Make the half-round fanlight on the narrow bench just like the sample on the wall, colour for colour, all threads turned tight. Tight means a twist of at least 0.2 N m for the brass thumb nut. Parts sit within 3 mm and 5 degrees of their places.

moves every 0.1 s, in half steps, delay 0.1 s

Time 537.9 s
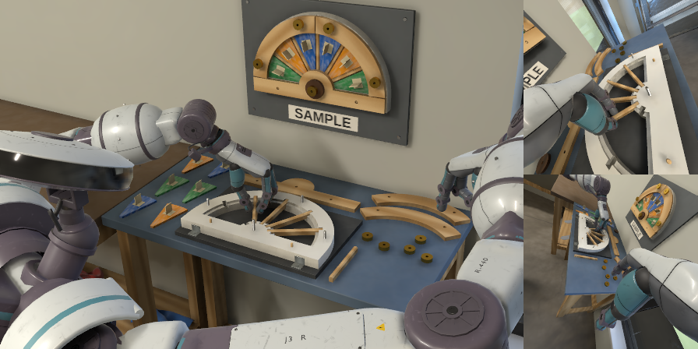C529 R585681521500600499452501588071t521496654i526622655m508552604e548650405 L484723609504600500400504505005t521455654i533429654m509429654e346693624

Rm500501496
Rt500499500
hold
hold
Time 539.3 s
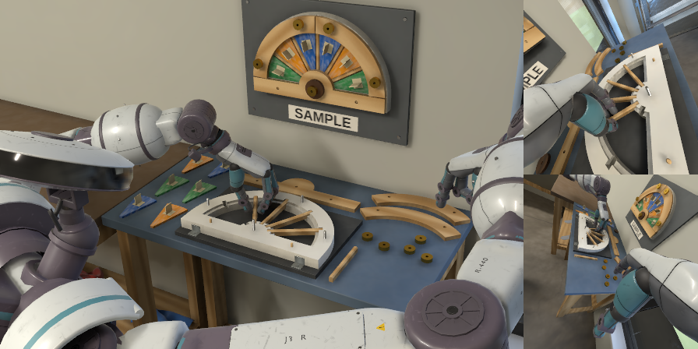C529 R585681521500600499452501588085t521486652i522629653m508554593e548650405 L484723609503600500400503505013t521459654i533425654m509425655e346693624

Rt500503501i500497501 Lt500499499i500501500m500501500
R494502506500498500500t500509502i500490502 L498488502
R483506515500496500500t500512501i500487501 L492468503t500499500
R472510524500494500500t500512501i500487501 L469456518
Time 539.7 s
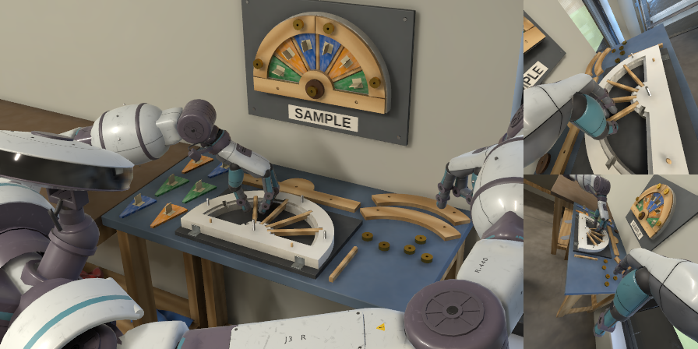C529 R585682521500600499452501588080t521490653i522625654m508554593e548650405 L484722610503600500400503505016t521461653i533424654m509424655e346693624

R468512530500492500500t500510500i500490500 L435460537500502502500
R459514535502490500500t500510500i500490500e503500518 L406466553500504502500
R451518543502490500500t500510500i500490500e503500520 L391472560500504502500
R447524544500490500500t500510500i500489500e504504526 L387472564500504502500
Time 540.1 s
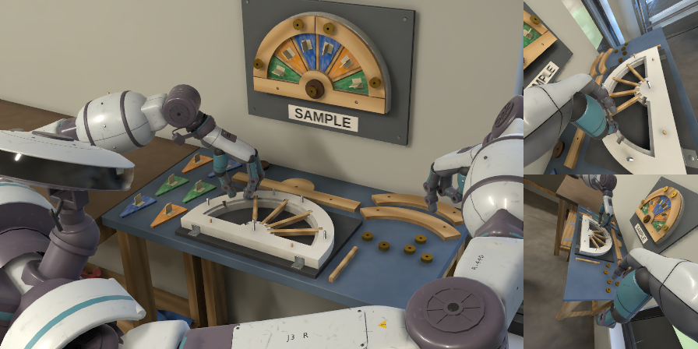C529 R580684526500600499448501586059t522503654i522610655m508554593e549651408 L476715615503600500400503506016t521460653i533424654m509424655e335688622

R446530546500488502500t500510500i500489500e506510532 L387474564500504502500
R448536546502488502500t500509500i500489500e506514531 L387474564500504502500
R448538548502488502500t500509500i501490500e506516534 L389474562500504504500
R448544546502488500500t500509500i501490500e506516532 L393478558
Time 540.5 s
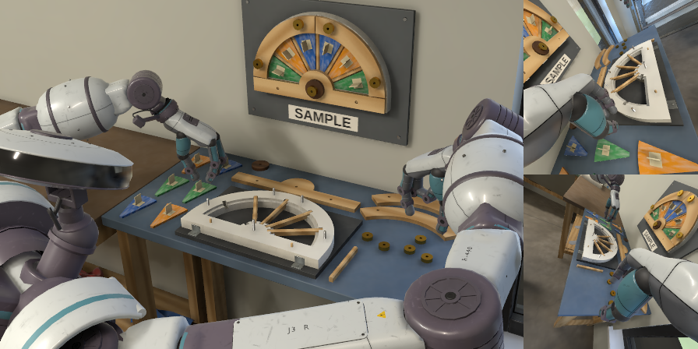C529 R568690537500600500441500580037t522517654i522595655m508554593e550652414 L450709629503600501400502509015t521460653i533424654m509424655e314677614

R448548546502488500500t500510499i501489500 L406480555500502502500
R451548545502488500500t500510499i501489500 L418484546500502502500
R453550543500488502500t500510500i500495500 L435492537
R453550543500488502500t500509500i500496500e501518536 L456502525500502504500
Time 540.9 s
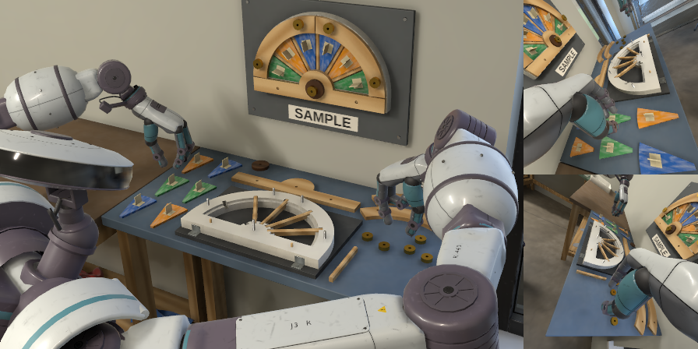C529 R557699546500600501434499575018t522529653i523581655m508554593e551656420 L430705640502600501401501511015t521460653i533424654m509424655e301669605

R453550543502490500500t500499500e501516536 L479516515e490498493
R455548541502490500500t500501499i501493499m500500498e501516538 L494516504
R459546537500490500500t500502500i500499500m500501500 L500508500500500500500
R461538535502490500500m500500501
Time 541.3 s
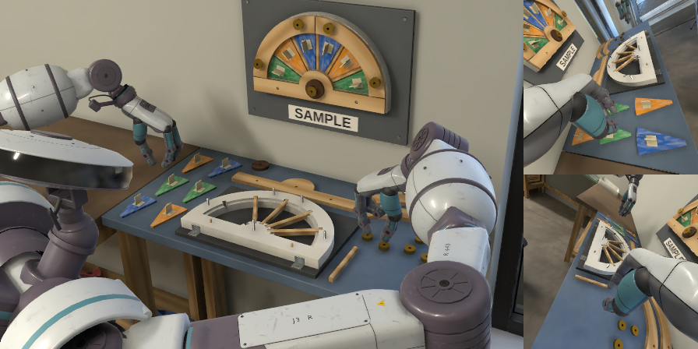C529 R547710555499600501428499570011t522534653i524576655m508554592e551660428 L424706644500600501401500512015t521460653i533424654m509424655e298668603

R464536531502492500500t500503501m500500501
R468534528502494502500t500501500i500499500
R474532522500494502500t500504499i501495499m500500498e498512526
R483528517t500502500i500501500m500501500
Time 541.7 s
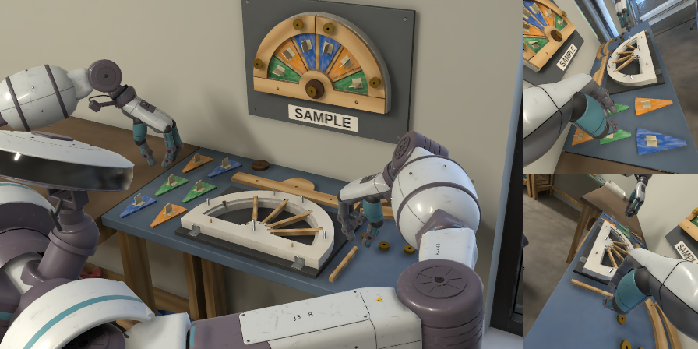C529 R540717561499600501424498565007t522538653i524576655m508554593e551664435 L424706644500600501401500512015t521460653i533424654m509424655e298668603

R487520511m500500501
R494518506502498500500m500500501
R496516502
R500514500
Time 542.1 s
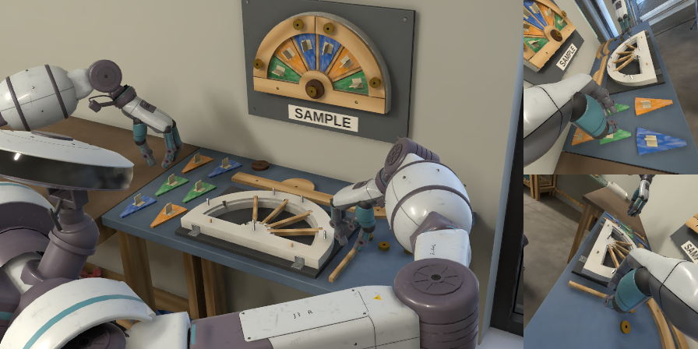C529 R537722564498600501423498564006t522540653i524577655m508555593e551666438 L424706644500600501401500512015t521460653i533424654m509424655e298668603

hold
hold
hold
hold
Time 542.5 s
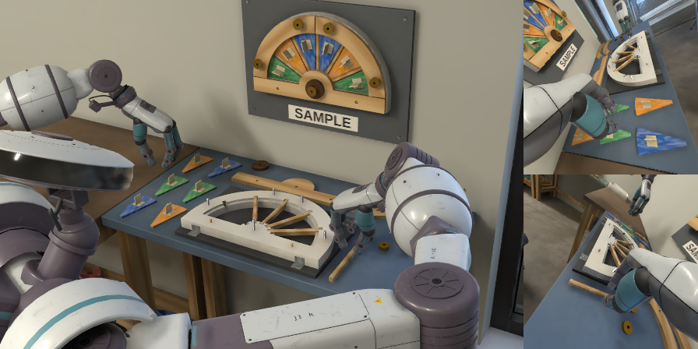C529 R537724564498600502422497563006t522540653i524577655m508554593e551667438 L424706644500600501401500512015t521460653i533424654m509424655e298668603

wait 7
Lt500507502i500491503m500505496
Lt499523503i497473504m498518480
Lt500540501i494460501m499521459
Lt501543497i491460495m501515453
Lt501531495i491474494m501504465
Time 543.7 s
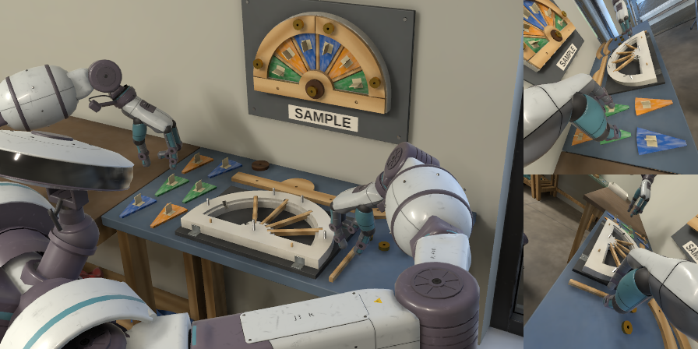C529 R537724564498600502422497563006t522540653i524577655m508554593e551667438 L424706644500600501401500512043t521483656i531396659m507443630e298668603

hold
hold
Lt500502500m500498496
hold
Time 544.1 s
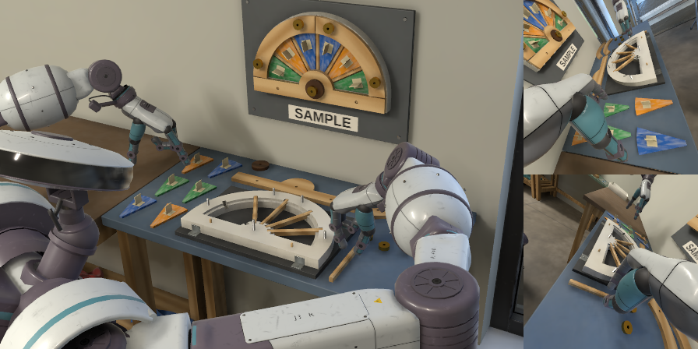C529 R537724564498600502422497563006t522540653i524577655m508554593e551667438 L424706644500600501401500512084t522513652i522371653m508447596e298668603

hold
hold
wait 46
R494492498t500501500
R490486495t500505499i501496499m500500499
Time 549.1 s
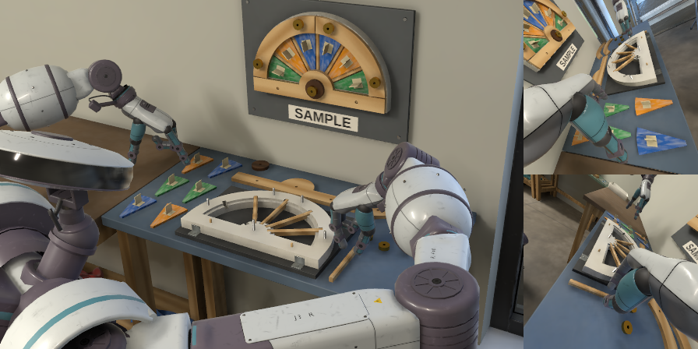C529 R537724564498600502422497563006t522540653i524577655m508554593e551667438 L424706644500600501401500512086t522514652i522371653m508445593e298668603

R492494495t499501500i500499500m500500499
R496510498t500502500i500499500
Rt500504499i500496499m500500498
R502506500t500499500i500500501m500500501 L502502500
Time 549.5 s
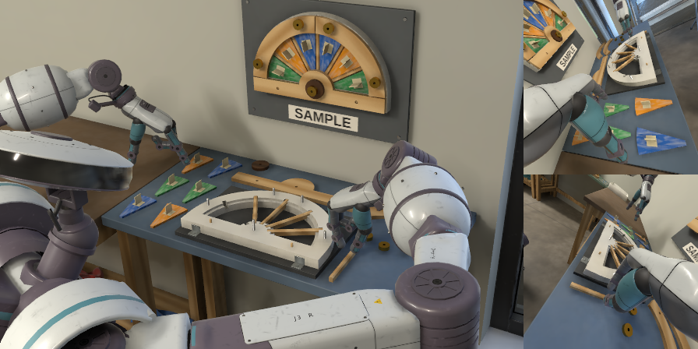C529 R535723563498600502422497563003t522542653i524575655m508555592e551667437 L424706644500600501401500512086t522514652i522371653m508445593e298668603

hold
Ri500502501
hold
hold
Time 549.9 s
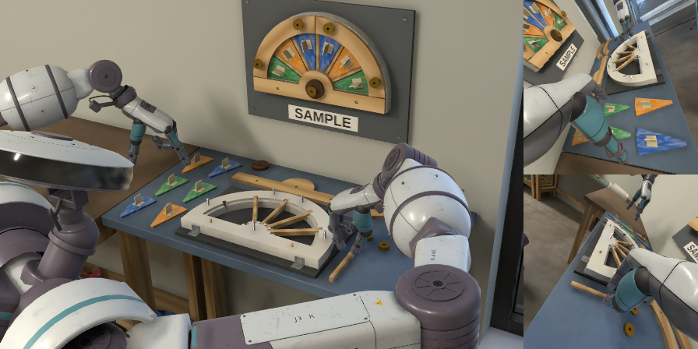C529 R536724563498600502422497563004t521541653i524575655m508554593e551668437 L424707644500600501401500512086t522514652i522371653m508445593e298668603

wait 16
R500510500498500500500e500498506
R500522500e500500504
R502524500
R502520498
R500514500
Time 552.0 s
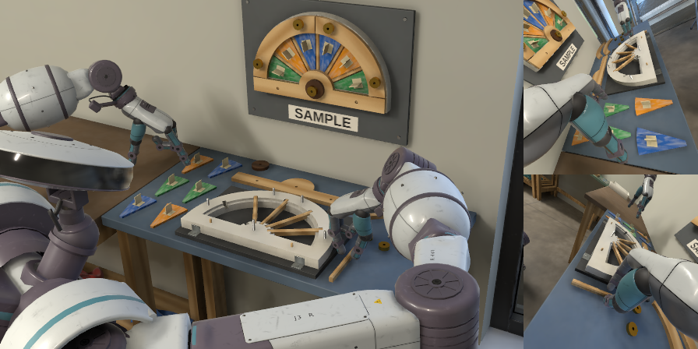C529 R536727563498600501422498563004t521541653i524575655m508554593e551668438 L424707644500600501401500512086t522514652i522371653m508445593e298668603

R500510500
hold
R500504500
Rt500502500i500497499
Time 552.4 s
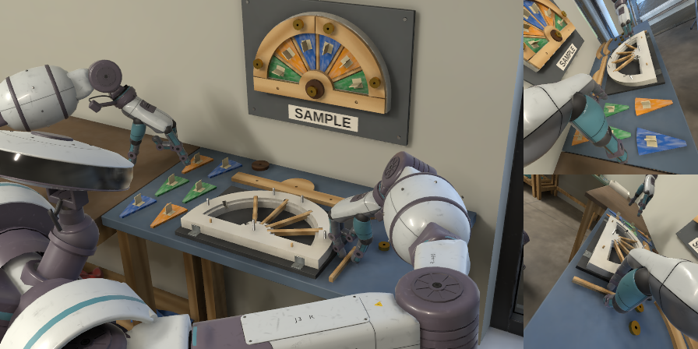C529 R536729563498600501422498563003t522541653i524575655m508554593e551669438 L424706644500600501401500512086t522514652i522371653m508445593e298668603

Rt500505500i501493500
hold
Rt500505500i501495500
R500504500500500500500t500503499i500497499
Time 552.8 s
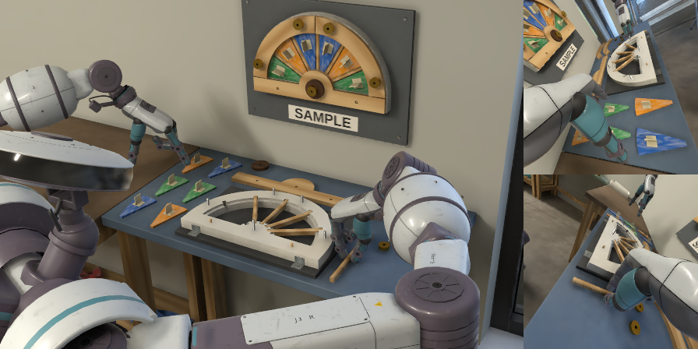C529 R536729563498600501422498563000t521543654i525570656m508554593e551669438 L424706644500600501401500512086t522514652i522371653m508445593e298668603

Rt500506498i500494498m500500497
Rt501507497i501493497m500499496
Rt500508498i501492498m500499496
Rm500500496
